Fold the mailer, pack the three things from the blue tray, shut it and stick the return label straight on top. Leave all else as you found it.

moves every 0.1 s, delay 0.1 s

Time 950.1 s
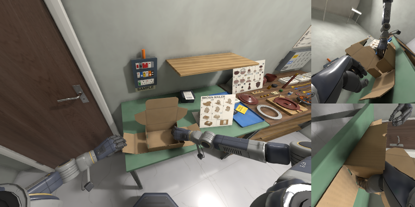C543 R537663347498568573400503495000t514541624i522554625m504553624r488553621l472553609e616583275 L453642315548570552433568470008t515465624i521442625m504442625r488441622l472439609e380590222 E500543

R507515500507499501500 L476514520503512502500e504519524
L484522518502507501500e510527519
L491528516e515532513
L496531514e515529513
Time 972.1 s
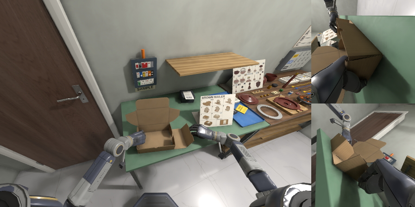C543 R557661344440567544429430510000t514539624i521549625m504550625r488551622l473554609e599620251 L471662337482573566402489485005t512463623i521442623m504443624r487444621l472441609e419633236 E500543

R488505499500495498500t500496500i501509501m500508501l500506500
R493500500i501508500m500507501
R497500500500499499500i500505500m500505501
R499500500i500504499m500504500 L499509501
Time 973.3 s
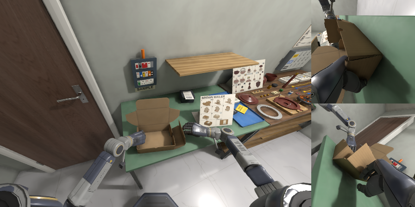C543 R548656343437570535426433500017t515531625i521561625m504566625r488563622l473565609e600618255 L471662337482573566402489485005t512463623i521442623m504443624r487444621l472441609e419633236 E500543

R477486499499495501500t500495500i500512500m501508500r500506500l500505500
R478485501499495503500i500509500
R479485504500494504500t500494500i500510500m500505500r500506500l500506500
R481486504500495504500i500508500m499500500
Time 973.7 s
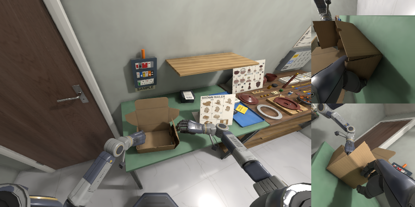C543 R539650343433568529428431495032t515526625i521571624m505574625r488569622l473570609e601617259 L471663337482573566402489486005t512463623i521442624m504443625r487444621l472441609e419633236 E500543

R481490503500497502500t500494500i500509501m499499500r500505500l500505500
R479495502501499499500t500495500i500508501m499500500r500504500l500505500e499499505
R477501501503502493500t500495500r500504500e501499499
R477505500506505488500t500497500e503500493
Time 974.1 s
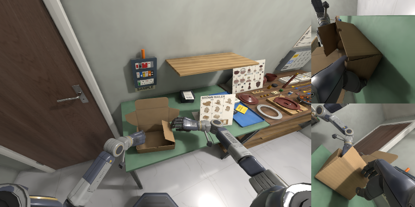C543 R530646344431567527429431491042t515520625i520580625m504575625r488574622l473577609e599616263 L471663337482573566402489486005t512463623i521442624m504443624r487444621l472441609e418633236 E500543

R481506499507505485500i501500500
R487506499507503483500i501498500
R491507499506502482500i501496500m501500500
R491507498505502483500t500502500i500501500r500497500l499498500
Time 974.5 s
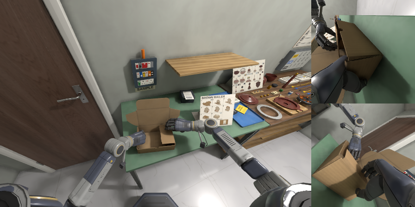C543 R524649344450578538414450490046t515518625i521582625m503575625r488576622l473578609e602615261 L471663337481573566402489485005t512463623i521442623m504443624r487444621l472441609e419633236 E500543

R493507498506502485500t501507499i500498500m500498500e512485507
R495506499507502487500t501509499i500497500l500498500
R497506499507502488500m500497500l500498500
R497507498507501488500t500506499i500496500m500497499r500499500l500498500
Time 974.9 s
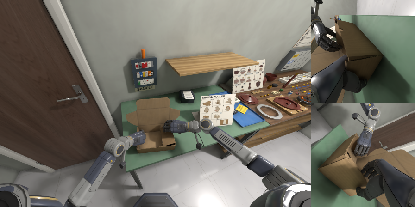C543 R523651344467583546406469489041t515522624i521581625m504575625r488573622l472576609e606608264 L471662337481573566402489485005t512463623i521442623m504443624r487444621l472441609e419633236 E500543

R497508498507501488500t501506499i500496500r500498500l500498500
R496508499507501488500t501506499i500496500m500498500l500498500
R497508499508501489500t502507499m500498500r500498500l500498500
R497509498508500489500t502508499i500497500m500498500e503486511
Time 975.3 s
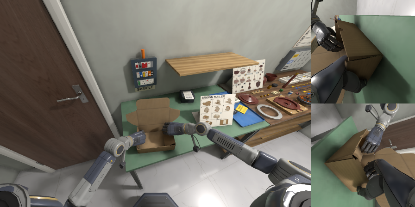C543 R523654344483582555401487489035t514525624i521577625m504572625r488572622l473574609e609602267 L471662337481573566402488485005t512463623i521442623m504443624r487444621l472441609e419633236 E500543

R498509498508500492500t502510498i500496499m500497499r500498500l500498500e501491507
R499508499507500495500t502511498i500495500m500497500
R499509499507500497500t502512497i500495499r500498500l500498500
R499509498506500498500t503513497i500496500m500497500
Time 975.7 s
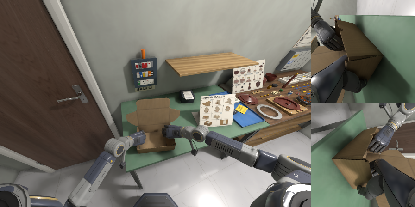C543 R523657344493576565401501489029t514527624i521574625m504569624r488570622l473572609e610599269 L471663337481573566402489485005t512463623i521442623m504443624r487444621l472441609e419633236 E500543

R500507499503500500500t503514497i500495499m500497499r500498500l500498500
R501506502500500502500t504515496i500495499m500497499
R502504502t504516496i500494499m500497499r500498500l500498500e503492505
R502503502t504516496i500493499m500496499
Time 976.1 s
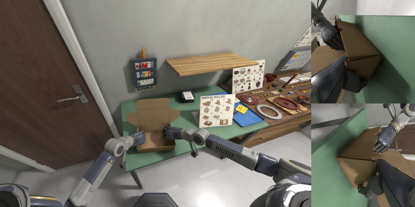C543 R524659344493571570401501489024t514530623i520572624m504567624r488567622l473570609e611600267 L471663338481573566402489485005t512463623i521442623m504443624r487444621l472441609e419633236 E500543

R501502502500500500500i500492499m500495499
R502501502t505516495i500491498m500494498l500499500
R502500502t505517495i500489498m501493498r500499500
R502499502
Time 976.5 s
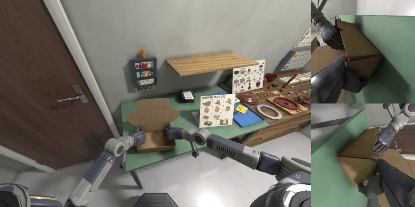C543 R525658344492571570401500488022t514533623i521572625m504567625r488566622l473568609e612598268 L471663337481573566402489485005t512463623i521442623m504443624r487444621l472441609e419633236 E500543

Rt504517494i500488497m501491497l500499500
R501498501t504518494i499486497m500490497r500499500l500498500
R500498501
R500498501t504519493i499486497m500489497
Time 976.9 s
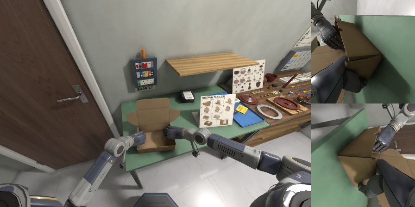C543 R525658345492571570401501488019t515535623i521571625m504567625r488565622l473567609e612598268 L471663337482573566402489485005t512463623i521442623m504443624r487444621l472441609e420633236 E500543

Rt504521492i500485496m500489496r500499500l500499500
hold
hold
Rt504521492m500488496r500499500l500499500
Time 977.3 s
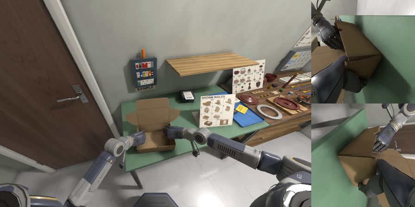C543 R525657345492571570401501488017t515536623i521570625m504566625r488564622l473566609e612597268 L471663337482573566402489485005t512463623i521442623m504443624r487444621l472441609e419633236 E500543

hold
R500501500
R500503500i499485496r500499500l500499500
R500505501
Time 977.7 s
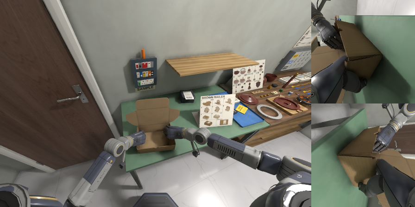C543 R525657345492571570401501488016t515536623i521569625m503565625r488563622l473565609e612598268 L471663337482573566402489485005t512463623i521442623m504443624r487444621l472441609e419633236 E500543

R499506501
R499506500
R499507500t505521491m501489495r500499500
R499508501
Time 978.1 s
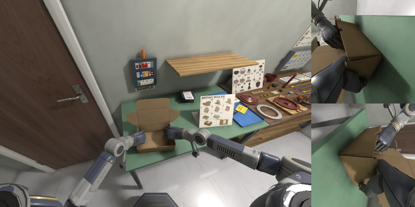C543 R525659345492571570401500489014t513537622i521567624m503564625r488563621l473564609e612598268 L471663338481573566402489485005t512463623i521442623m504443625r487444621l472441609e419633236 E500543

R498509500
R498509500
Rt507519493i499492498
hold
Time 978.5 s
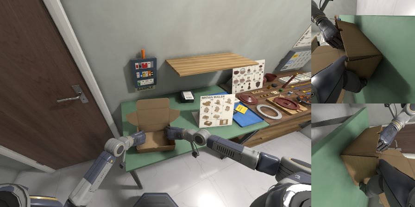C543 R526660345492571570401500489009t513538622i521563624m504562623r488562621l473564609e612599268 L471663338481573566402489485005t512463623i521442623m504443625r487444621l472441609e419633236 E500543

hold
R497508499499499497500t508518493i500494498
R496509499500499494500t508515495i500496499m500493498e495504505
R496511499500499493500t507513495i500497499
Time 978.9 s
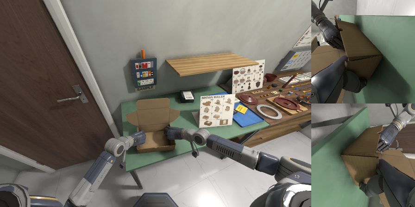C543 R526660345495571570401503489007t514539622i520562623m504560623r488562621l473564609e611599268 L471663338481573566402489485005t512463623i521442623m504443625r487444621l472441609e419633236 E500543

R496513499500499493500t503514495m500498501
R496514499t502513495m501500501 L497510502502503500500
R497514499i501500500 L497511502502504500500
R497515499501499499500t503512496 L496512502
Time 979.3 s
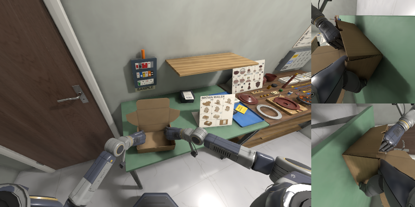C543 R526662346500572569401510489006t513538622i520560623m504558624r488562621l473564609e609601270 L471663338482573566402488486005t512463623i521442623m504443625r487444621l472441609e419633237 E500543

R497516500
Ri500501501
hold
hold
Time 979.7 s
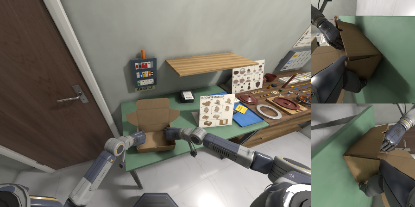C543 R525662346501573568401510490008t513537623i521561623m505559624r488562621l473564609e609602270 L471663338482573566402488486005t512463623i521442623m504443625r487444621l472441609e419633237 E500543

R498513500t504515495i500497499m500497499r500497500l500497500 L497512502503504499500
hold
hold
Rm500498500
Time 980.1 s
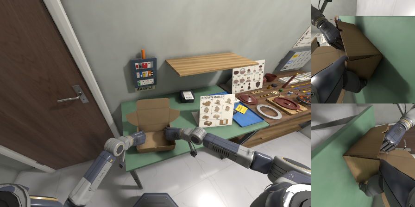C543 R525663345501573568401510490006t513537623i521559623m505558623r488559622l473562609e609602270 L471663338482573566402488486006t512463623i521442623m504443624r487444621l472441609e419633237 E500543

R498512500504498501500t504511496i500501500m500499500 L496511503503503499500t505487496i499501500m500502499r500501500
R498510500503498504500t503509498i500502501m500500501 L496509502503503496500t504489497i499500500e480492498
Rt503508498i500503501 L496508502504503495500t504490497i500499500
R498512500504498499500t503507498i500503501m500501500 L496511503503504500500t504491498m500501500
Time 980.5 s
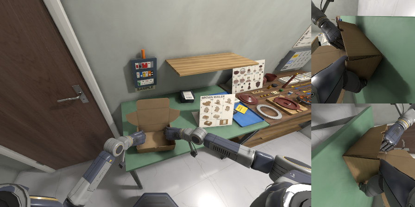C543 R525662345499574568401507490008t513536623i521560623m505558624r488559621l473561609e609600270 L471663338484573566401491485006t512464623i520442624m504443624r487444622l472441609e418633237 E500543

R498514500504498496500t503507498 L496513502502504503500t504492498i500498501
R498515500504498497500t503506499i500502501 L497513502502504503500r500501500
R499514500504498498500 Lt504493498
Li500499500
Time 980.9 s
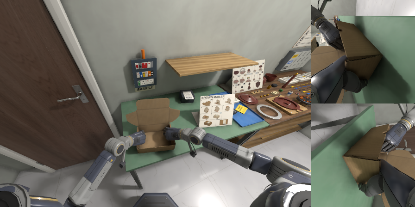C543 R525663345502573568401511490011t513535624i521563625m504558624r488559621l473561609e608603270 L471663338481573566402487486008t513464624i521440624m504443625r487444622l472441609e419633238 E500543

R500513501t502506499
Rt502506498 L496512503t503494499
hold
Rm500501501 L496512503504503501500
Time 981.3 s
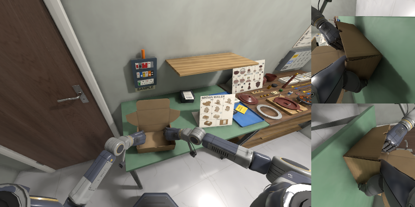C543 R525663345502573568401512490012t514534624i521564625m504558624r488559621l473561609e608603270 L471663338482574565402488487008t513464624i521439624m504443625r487444622l472441609e419633238 E500543

hold
Ri500501500
Lt502494498
hold
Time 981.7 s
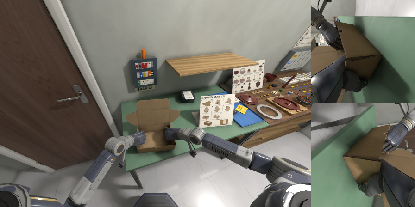C543 R525663345502573568401512490013t514534624i521564625m504559625r488559621l473561609e608603270 L471663338482574565402487487008t514464624i521439624m504443625r487444622l472441609e419633238 E500543

hold
hold
hold
hold
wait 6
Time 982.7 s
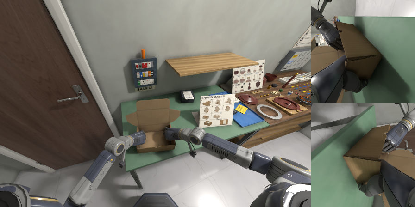C543 R525663345502573568401512490013t514534624i521565625m504559625r488559621l473561609e608603270 L471663338482574565402487487008t514464624i521439624m504443625r487444622l472441609e419633238 E500543

hold
hold
hold
hold
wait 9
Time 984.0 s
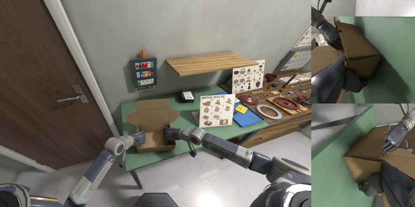C543 R525663345502573568401512490013t514534624i521565625m504559625r488559621l473561609e608603270 L471663338482574565402487487008t514464624i521439624m504443625r487444622l472441609e419633238 E500543

hold
hold
hold
hold
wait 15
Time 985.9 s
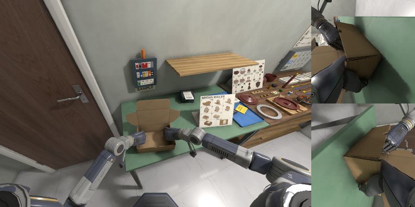C543 R525663345502573568401512490013t514534624i521565625m504559625r488559621l473561609e608603270 L471663338482574565402487487008t514464624i521439624m504443625r487444622l472441609e419633238 E500543

hold
hold
hold
hold
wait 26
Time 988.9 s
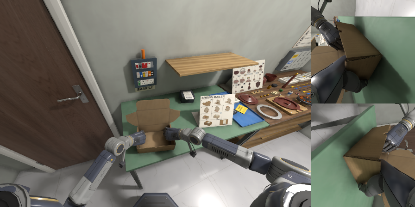C543 R525663345502573568401512490013t514534624i521565625m504559625r488559621l473561609e608603270 L471663338482574565402487487008t514464624i521439624m504443625r487444622l472441609e419633238 E500543

hold
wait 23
L498508502504503497500
Rt502505499i500499500r499501500 L499505501505503495500t501497499m500501500
Rt502501500i500498500m500501500r499502500l500502500 L500507501505503499500t500499500m500499500r500499500
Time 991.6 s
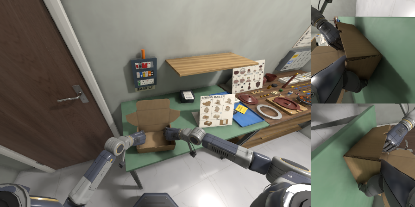C543 R525663345502573568401512490013t514534624i521565625m504559625r488559621l473561609e608603270 L471663338483574565401489487009t513465624i521439624m504443625r487445622l472441609e418633238 E500543

Rt501498500i500497500m500502500r500503500l500503500 L500510501504503504500t500499500i500502500m500499500
Rt501498500 L500511501503503505500i500504500
L500513501503503505500e501500498
Rr500501500
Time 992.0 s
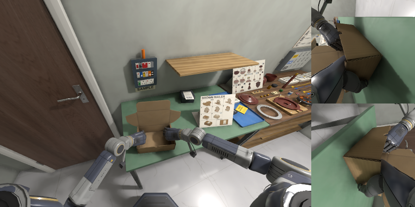C543 R525663345501573568401512489015t514532624i521562625m504561625r488562621l473564609e609603270 L472663337482573566402487488010t513467624i521441624m504442625r487444622l472441609e420633237 E500543

Ri500499501 L500512502
R502511501t501500500 Lt501497499
hold
Lt501496499
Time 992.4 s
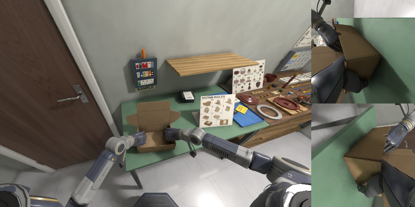C543 R525663345501573568401512489015t514531624i521561625m504561625r488562621l473564609e609602270 L472663337482574565402485489009t513467625i521443624m504442625r487444622l472441609e422634237 E500543

Rt501501500i500501500
Lt501497499i500499500m500499500r500499500l500498500
R502508500503500500500 L499508503507501500500
R502505499503500501500t501500500i501503500m500502500r500501500l500502500 L499505503509501499500m500499500
R502503500504500502500i501503500 L499507503511501500500i500499500
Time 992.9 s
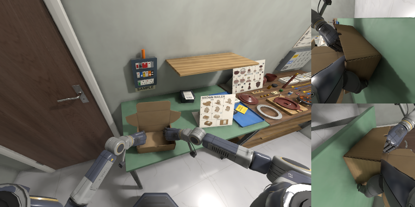C543 R525663344501574568401511489015t515531624i521561625m504561625r488562621l473564609e609602270 L472663337483573566401487490010t514467624i521442624m504442625r487443622l472440609e421634237 E500543

R502501500504500502500r500501500 L500509501510501501500
R502501499i500501500 L500512500
Rt499500500 L500514500t499496499
R501503499502499501500 Lt499495498
